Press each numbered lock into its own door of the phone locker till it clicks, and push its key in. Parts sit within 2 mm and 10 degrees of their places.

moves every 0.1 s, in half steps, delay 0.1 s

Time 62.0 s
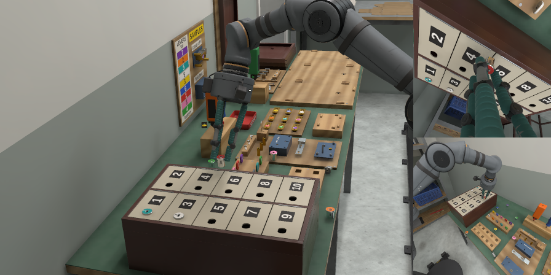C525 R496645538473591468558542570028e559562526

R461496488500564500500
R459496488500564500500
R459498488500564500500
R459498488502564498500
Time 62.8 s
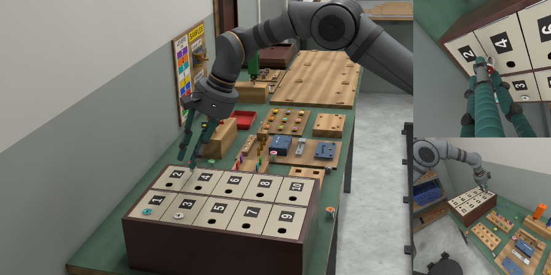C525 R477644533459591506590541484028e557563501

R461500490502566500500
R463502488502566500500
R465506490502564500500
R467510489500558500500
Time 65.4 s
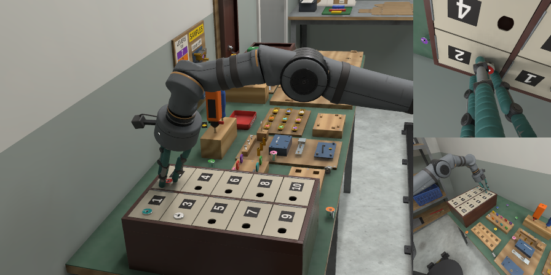C525 R464653529474591532557542429028e541582493

hold
hold
hold
hold
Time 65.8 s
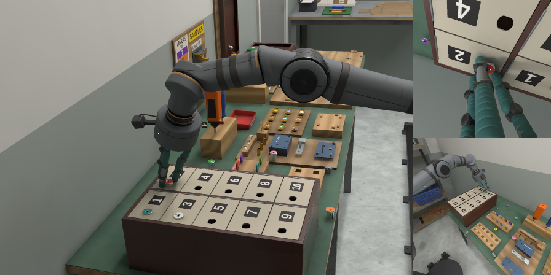C525 R464653529474591533556542429035e541582493

hold
hold
R502498500
R502492500
R502490500500500500469
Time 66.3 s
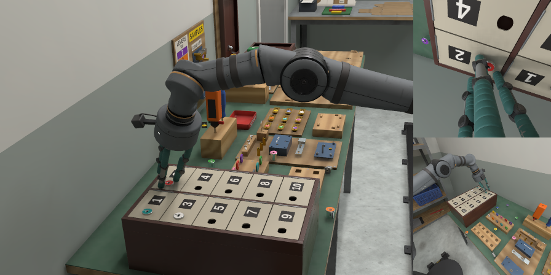C525 R464652529474591533556541429038e541581493

hold
R500498500
hold
hold
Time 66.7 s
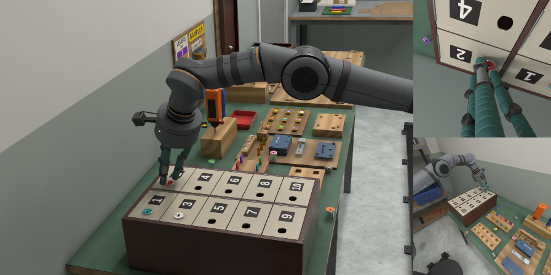C525 R464651529474591533556542429018e541581493

hold
hold
hold
R500506500
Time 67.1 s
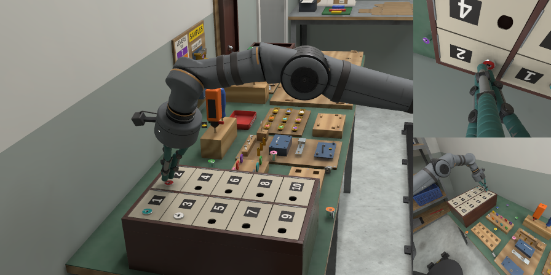C525 R464651529474591533556542429004e541581493

R500516500
R500524500
R500528500
R500536500
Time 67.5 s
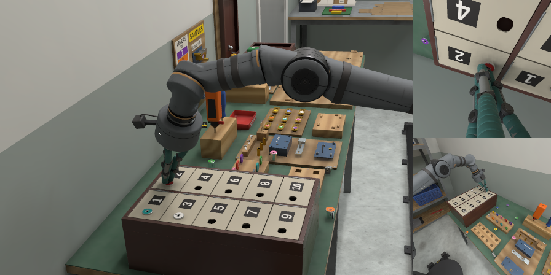C525 R464653529473590533556543429004e541582492

R500542500
R500546500
hold
hold
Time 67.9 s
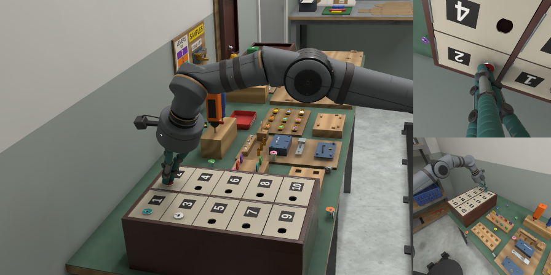C525 R464653528472590534556544429003e541583492

R498532502
R498518502
R500500504498498496500
R503482514498492496537
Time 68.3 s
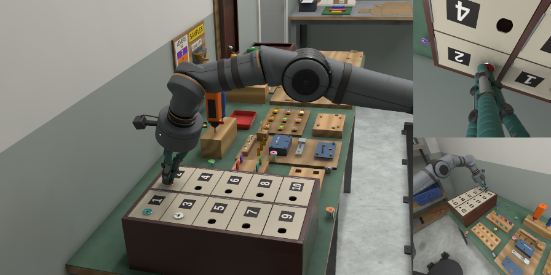C525 R464653529474591532557541429004e541582493

R513472547497480494500
R523470582497466492500
R529478605495458490500
R530486609495454490500
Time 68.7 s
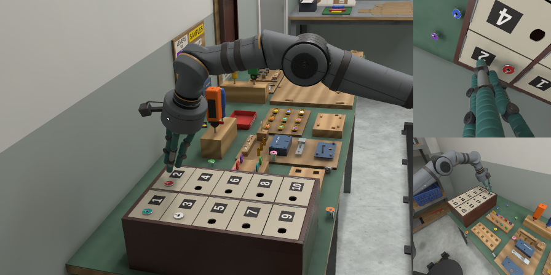C525 R469648544473593525574536443028e544575506

R529506602495454492500
R525530588495456494500
R516570559496456496500
R507600529496454496500
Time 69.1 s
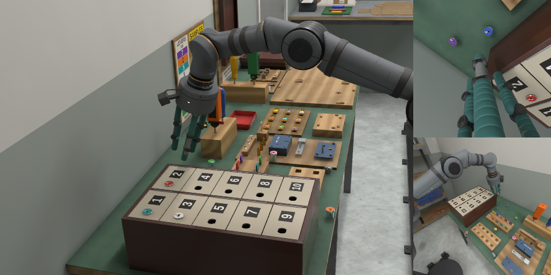C525 R474652562472595514589531466040e546575522

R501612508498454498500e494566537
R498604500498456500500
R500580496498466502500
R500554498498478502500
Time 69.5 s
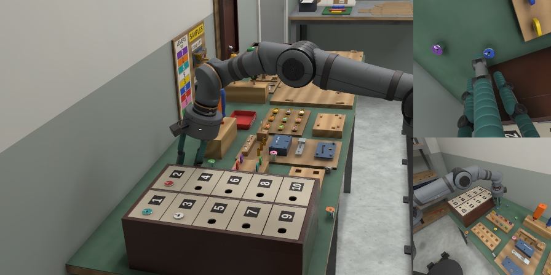C525 R475675564472596502596528497040e545588532

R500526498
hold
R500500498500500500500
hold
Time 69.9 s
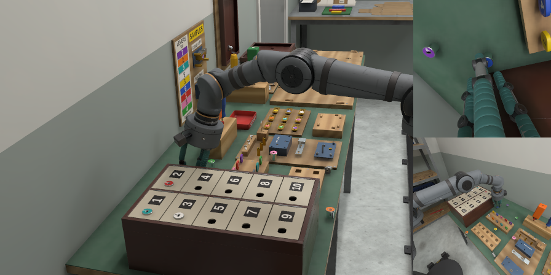C525 R475680563471596499596529503040e545593534

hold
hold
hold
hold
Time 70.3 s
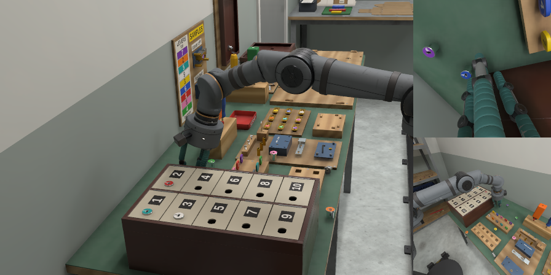C525 R475680563471596499596529503040e545593534

hold
hold
R490488501497494510495
R476476501496486523500
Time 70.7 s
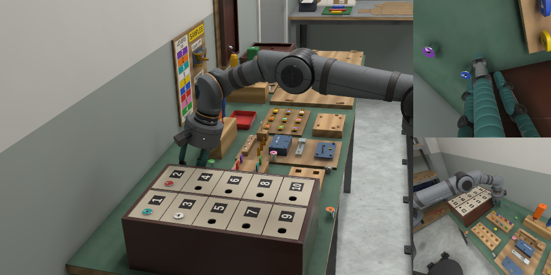C525 R474679563468595498595532504039e545592535

R460472504495482531500
R452476503496480535500
R464494506497484528500
R480508502498490520500
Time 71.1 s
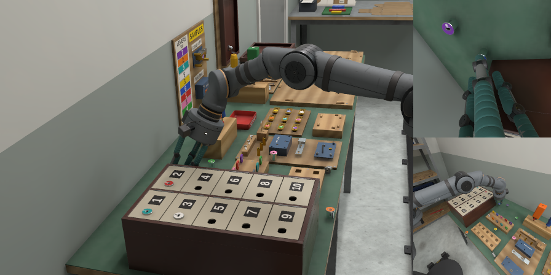C525 R466675564449585490584552515035e548593538

hold
hold
R500500502
hold
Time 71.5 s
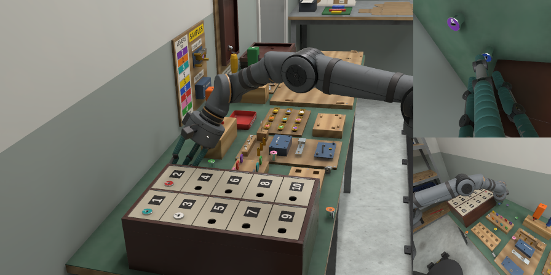C525 R465676564445583489581556517035e549594538

hold
hold
R492508499
R484518500
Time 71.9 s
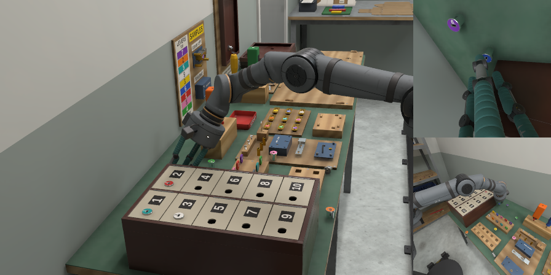C525 R464676564445583489581556517035e549595539

R480522500
R482520500
R490518499
R498514500
